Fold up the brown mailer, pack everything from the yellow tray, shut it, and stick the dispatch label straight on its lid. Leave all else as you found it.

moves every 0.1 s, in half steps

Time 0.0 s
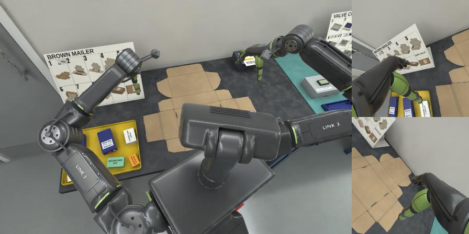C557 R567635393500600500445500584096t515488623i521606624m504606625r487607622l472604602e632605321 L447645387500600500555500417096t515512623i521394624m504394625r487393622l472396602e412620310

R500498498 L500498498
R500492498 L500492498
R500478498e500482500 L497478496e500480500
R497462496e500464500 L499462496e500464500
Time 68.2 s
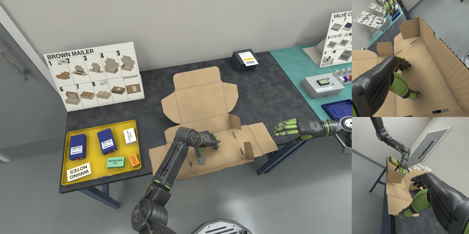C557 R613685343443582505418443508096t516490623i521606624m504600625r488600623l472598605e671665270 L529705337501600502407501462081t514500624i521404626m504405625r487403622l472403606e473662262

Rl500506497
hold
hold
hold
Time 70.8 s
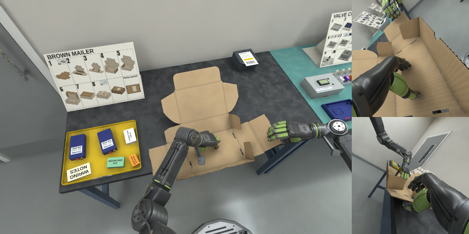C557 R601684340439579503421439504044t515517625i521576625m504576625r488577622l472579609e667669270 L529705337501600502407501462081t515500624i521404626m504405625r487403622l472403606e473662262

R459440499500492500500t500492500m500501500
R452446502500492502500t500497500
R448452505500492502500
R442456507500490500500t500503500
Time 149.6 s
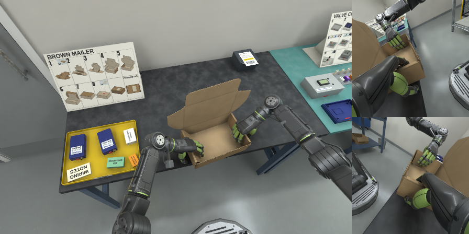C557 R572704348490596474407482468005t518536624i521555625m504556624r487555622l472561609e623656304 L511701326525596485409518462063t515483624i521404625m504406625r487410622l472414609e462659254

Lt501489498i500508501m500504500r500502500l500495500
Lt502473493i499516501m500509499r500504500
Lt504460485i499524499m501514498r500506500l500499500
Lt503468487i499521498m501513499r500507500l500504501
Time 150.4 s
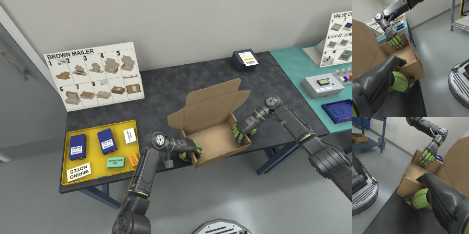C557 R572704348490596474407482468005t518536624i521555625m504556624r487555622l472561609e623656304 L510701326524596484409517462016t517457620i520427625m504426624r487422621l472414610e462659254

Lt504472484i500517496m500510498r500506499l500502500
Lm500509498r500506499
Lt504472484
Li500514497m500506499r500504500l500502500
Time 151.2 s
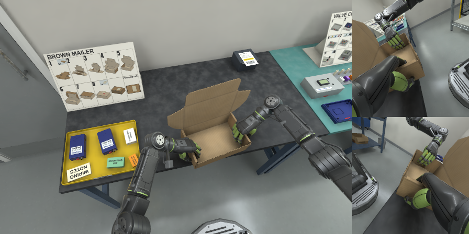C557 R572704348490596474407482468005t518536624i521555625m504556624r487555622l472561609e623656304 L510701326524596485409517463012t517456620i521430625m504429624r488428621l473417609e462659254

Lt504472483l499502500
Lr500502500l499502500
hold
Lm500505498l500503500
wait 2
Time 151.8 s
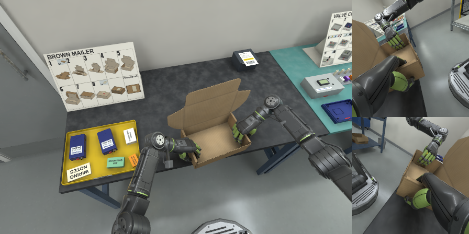C557 R572704348490596474407482468005t518536624i521555625m504556624r487555622l472561609e623656304 L510701326524596485409517463012t517456620i521430625m504429624r488429622l472420609e462659254

Li500512497l500502500
Lr500501499
Ll500502500
Lr500502499l500502500
Lr500504499l500502500
Lt504471483l500503500
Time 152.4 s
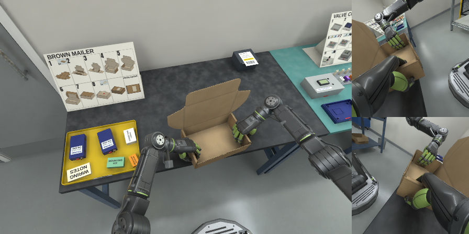C557 R572704348490596474407482468005t518536624i521555625m504556624r487555622l472561609e623656304 L510701326524596485409517463011t517456620i521430625m504429624r488429621l473422609e462659254

Lt498495501i501508501m500509502r499509502l499513501
Lt498492500r499508502l498512501
L507498503t499490498l499508500
Li500506499l500502500
Lt500488497i500506500l501503500
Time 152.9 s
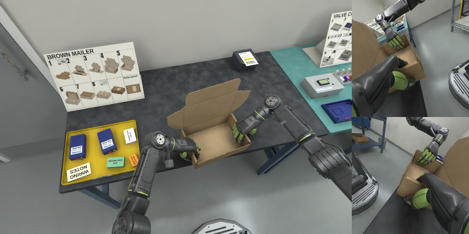C557 R572704348490596474407482468005t518536624i521555625m504556624r487555622l472561609e623656304 L511700326525596485409517462012t516460624i522433627m504433627r486433624l471433610e462659254

Ll501505500
Lt499488497i500507499l501506500
hold
hold
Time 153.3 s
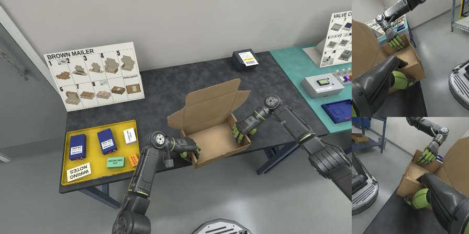C557 R572704348490596474407482468005t518536624i521555625m504556624r487555622l472561609e623656304 L511700326525596485409518462012t516461625i523435627m504434627r486434624l471434610e462659255

L502506500t499488497i500506499m500505499l501506499
Lt499489497m500506500l501508499
Li500507499m500506500l501509499
Lt499489498m500506500r500504500
Lr500504500
Lm500505499r500504501
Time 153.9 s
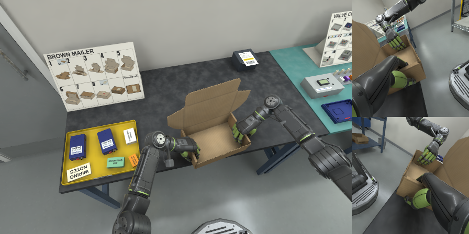C557 R572704348490596474407482468005t518536624i521555625m504556624r487555622l472561609e623656304 L511700326525596485409518463011t515463627i523437628m504437629r486436624l471437611e462659255

hold
hold
hold
hold
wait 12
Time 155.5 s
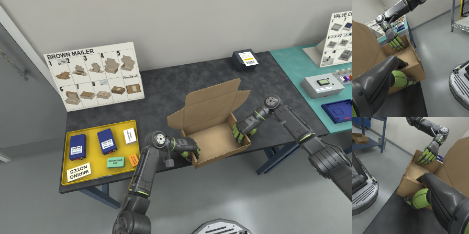C557 R572704348490596474407482468005t518536624i521555625m504556624r487555622l472561609e623656304 L511700326525596485409518463011t515463627i523438627m504438629r486437625l471438611e462659255

hold
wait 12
L498506498
hold
L496504499
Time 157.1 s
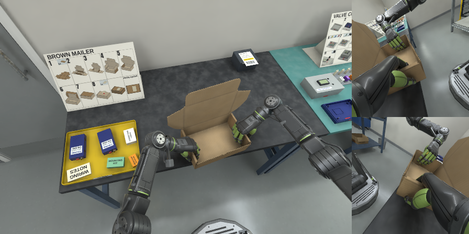C557 R572704348490596474407482468005t518536624i521555625m504556624r487555622l472561609e623656304 L511700326525596485409518463011t515463627i523438627m504438629r486437625l471438611e462659255

L495502497
L495500497
hold
L496498499
hold
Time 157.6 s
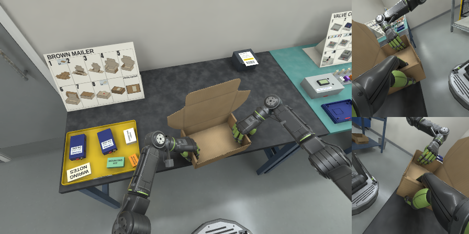C557 R572704348490596474407482468005t518536624i521555625m504556624r487555622l472561609e623656304 L511700326525596484409518463010t515462627i523438627m504438629r486438625l470438611e462658254

hold
hold
Lt497509499i497512496m501512494r502511495l505512496
Lt498508498m501513494r502513495l506512496
Lt498505498
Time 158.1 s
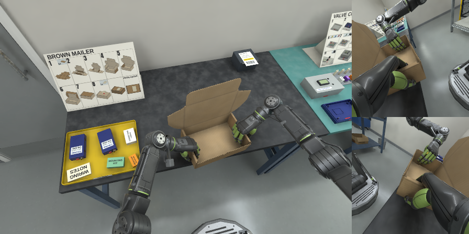C557 R572704348490596474407482468005t518536624i521555625m504556625r487555622l472561609e623656304 L512699326525595484409518463009t513467626i521443626m504444626r487444622l472443609e462658255

Lt499504499l504508497
Li500505498m500505497r501505498l503508497
Lr501504498l503508497
Ll503508497
L487502496l503507497
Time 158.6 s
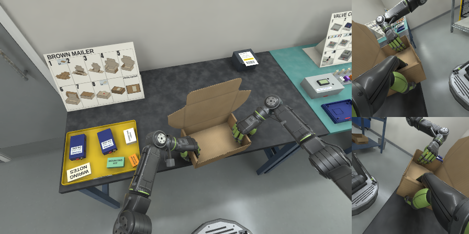C557 R572704348490596474407481468005t518536624i521556625m504556625r487556622l472561609e623656304 L512699326526595485409518463010t512471625i521446625m504447624r488447621l472447608e462659255

Ll502507497
Lr500503499
Ll502506497
Li500505498
Li499506498
L487508496m500503499l500503499
L487514496
L489516498m501504498l500503499
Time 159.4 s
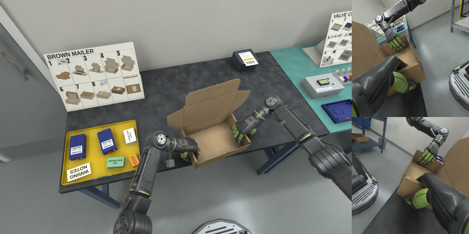C557 R572704348490596474407482468005t518536624i521556625m504556625r487555622l472561609e623656304 L512701326526595485409519463009t512471625i520447624m504447624r487447621l471447608e462659255

Rl501501500 L491516497m501506496
L491520497498496502500m501506496l500503499
L491522497i500505498m500505497l499503499
L489522496
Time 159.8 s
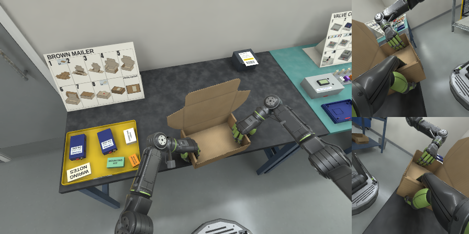C557 R572704348490596474407482468005t518536624i521556625m504556625r487555622l472562609e623656304 L512703327526596485409519462008t512472625i520449624m505449622r488449621l471448608e463660255

L489522496t499501499r501503498
L489522496t499503498i500503498m500504499r501505497
L489524496t499504497m500503499r501505497
L487526496
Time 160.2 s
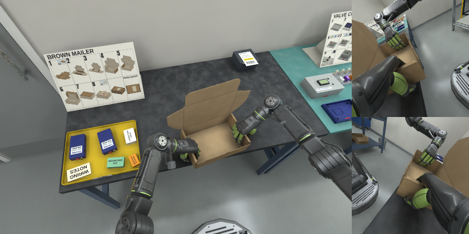C557 R572704348490596474407482468005t518536624i521556625m504556625r487555622l472562609e623656304 L513704327525596487409519463010t511475622i520450623m504450622r488450619l470449607e463660254

L487528494i500505498m500505497r501505497l504503499
R507530493 Li499507497
hold
L487526494
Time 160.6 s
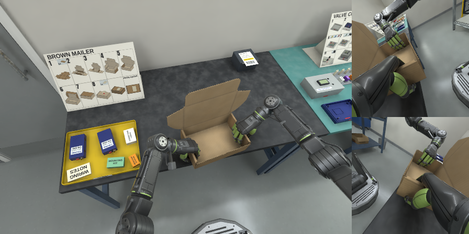C557 R572704348490596474407482468005t518536624i521556625m504556625r487555622l472562609e622656304 L513704327525596488409519463010t511476622i520451622m504451622r489451619l472450607e463661254

R509530492 Ll503502499
R507530493 L485524494t504495503i502492503m500494504r499494503l500496502
R495522495489510496500 L474520502490502502500t504494503l500496502
R482516499489514496500 L463516512490504500500t503493502
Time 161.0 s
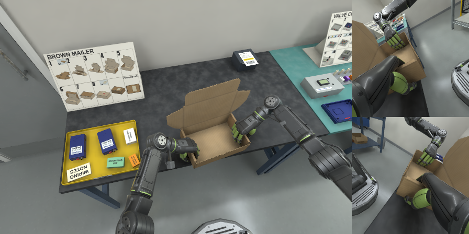C557 R571704348491596474406482469005t517536624i521555625m504556625r487555622l472562609e623656304 L512704327524596488409518464012t514473624i521445625m504446625r488447621l472446609e464660255

R464516502489516498500 L457516519489506498500t501491500
R452516506491518497500 L451516522491508497500t500494500
R448518505491520497500 L449516523491508497500t501491498i499503499m501502499
R448518503491518497500l500501500 L451518522491508497500t502485495i499506498m501504498r500501500
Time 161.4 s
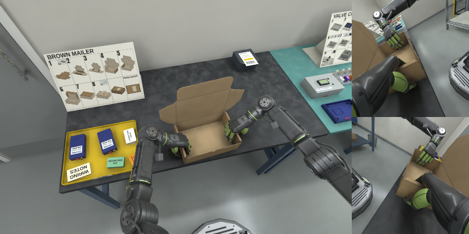C557 R561704350488596475404483480005t517534624i521554624m504555624r487555622l472562609e619657304 L501704334522596485406517470009t514470625i521445625m504446625r488445621l471446609e467656262

R467516499r501497499 L457518521491510495500t503479493i499508497m500505498r500502499l501501500
R487516496490508500500 L464516518493508497500
R499518494 L477516508491504497500
R503518493492504499500t500517495i500492498r500496498l501500500
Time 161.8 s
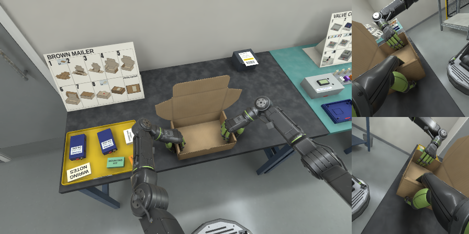C557 R558704350487596475403482483005t517535624i521555625m504555624r488555622l472563609e616656304 L495704338521596484404518478005t515467625i520447624m504447625r488447621l472446609e474648273

Ri500492497
R505518495
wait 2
Rt500512496i499494498r501497499 Lt501486496i500504499m501502499
R505516495t500504499i500498499m500499500r500499500 L492514491t500495499i500501500m500501500
R505514495t500499500i500501500m500501500r500501500l500501500 L493512493t500501500i500499500m500499500r500499500l500499500
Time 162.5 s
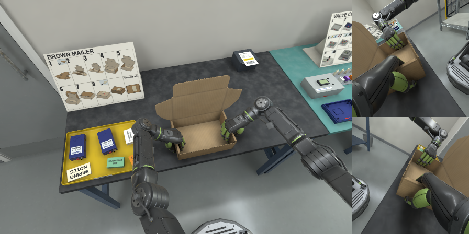C557 R558704350487596475403482483006t517535624i521555625m504556625r487555622l472563609e616657304 L495704338521596484404518478006t516467625i521446625m504447625r488446621l472446609e475648273

Rt500497500i500503500m500503500r500503500l500504500 Lt500503500i500497500m499497500r500496500l500498500
R505512495t500495500i500505500m500505500r500505500l500505500 L492510491t500505500i500495500m500495500r500494500l500496500
R506504497t499484499i500518500m500515500r500519499l502513501 L492502491t500515499i500483501m500483500r500482501l500479500
R506468499t499479500i500524501m500520501r500524499l500524500 L493466493t500520499i500476501m500478500r500477501l500474500
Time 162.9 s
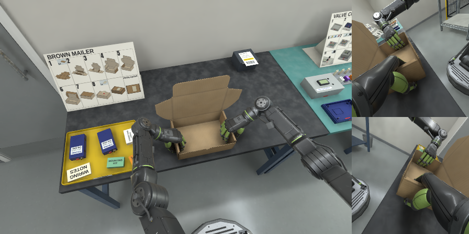C557 R558703350487596474403482484021t516527625i521563625m504563625r487564622l472571609e617657304 L495704338522596484404518477021t516475625i521439625m504439625r488438621l471438610e474648273

R504428501m500517501l501523498 L495422495t500515499i500480500
R502398500i500509500m500511500l501515497 L497394496498496498500t499507500i500489500m500488500r500489500l501488499
R507396495500504498500t500498500l501499500 L493394493500496502500
R522416484508514497500m500503500l500493501 L472420488504492510500l501498500e459470482
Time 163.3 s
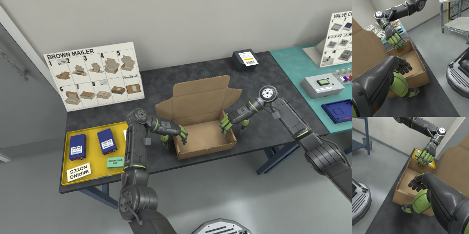C557 R558686351488595472402483486055t515511625i521582626m504581625r487582621l473593608e621654305 L493685338522596482405517474056t515490624i521418625m503419625r488418622l472415609e466645269

R534438474513524496500e576520479 L453448483507490515500t500499500
R545452464517530495500l500496500 L436462480509486521500
R554452459521536494500 L425464478514484524500
R565458453524540496500 L419472473514478524500
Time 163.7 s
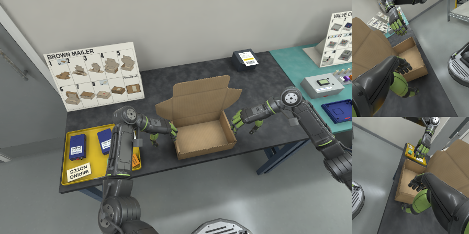C557 R567674344487598488401488505056t515511625i521582626m504582625r487582621l473585609e640659299 L480676335509599491406505466056t515489624i521418625m503418625r488418622l473415609e455640260

R577468453518538499500 L426484468513468516500
R588482455511536502500 L435496462512458510500
R595492460505536503500 L443506459511452504500
R597496462503534504500 L448510458512448498500
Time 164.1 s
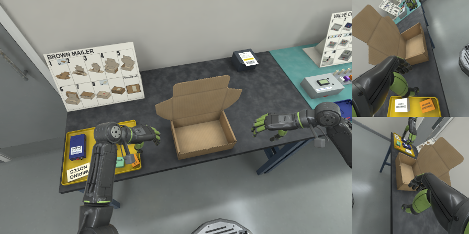C557 R585669335485599502406485531056t515511625i521582626m504582625r487582621l473585609e662662284 L465675327501600501420501440056t515489624i521418625m503418625r488418622l473415609e443641242

R601498461501534504500e588492408 L448514458513444496500
R601500461501534506500e581486400 L448514456512444496500e467480396
R597498460503532504500e572480395 L450512457512446496500e474466405
R597498460503532504500e555484390 L450512457512446498500
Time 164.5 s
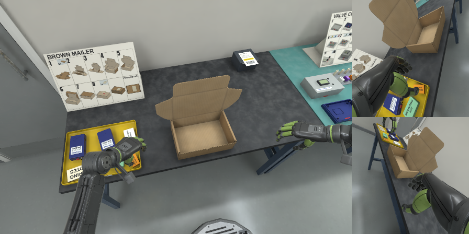C557 R606669327483598508417481552056t515511625i521582626m504582625r487582621l473585609e680658262 L453678319502599510451510414056t515489624i521418625m503418625r488418622l473415609e436637219

R597500462503534504500e530504388 L451514459512446498500
R589500465501530504500e507522397 L451514459512446496500
R557500476500518502500 L451514459512446496500
L451512459512448498500
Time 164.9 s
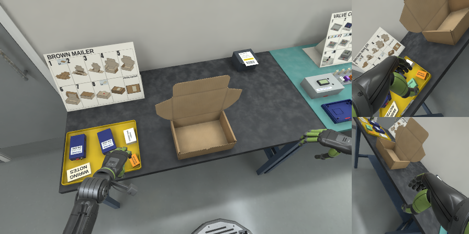C557 R622668320482597514429477567056t515511625i521582626m504582625r487582621l473585609e683661242 L442681310498598519489518402056t515489624i521418625m503418625r488418622l473415609e434625204

L455512463510450496500
R500502502498500498500 L460512466510454496500
L470508477508464499500
R502500500
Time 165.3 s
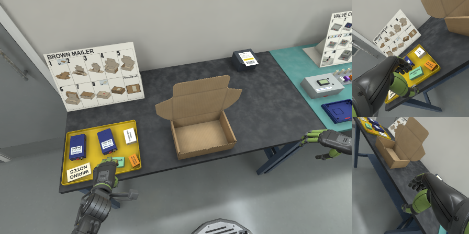C557 R622668321483598513429478567056t515511625i521582626m504582625r487582621l473585609e683661242 L433684304493597524520525405056t515489624i521418625m503418625r488418622l473415609e434616198

L497498496502494500500
hold
hold
hold
hold
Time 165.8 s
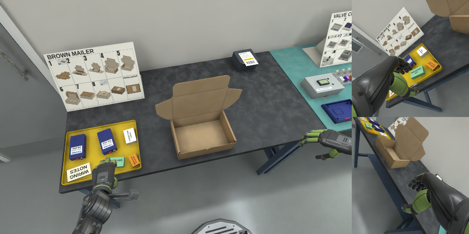C557 R622668321483598513429479567056t515511625i521582626m504582625r487582621l473585609e683661242 L433684303493597525523526406056t515489624i521418625m503418625r488418622l473415609e434616198

hold
R500500502 L500498498
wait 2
L502498498
hold
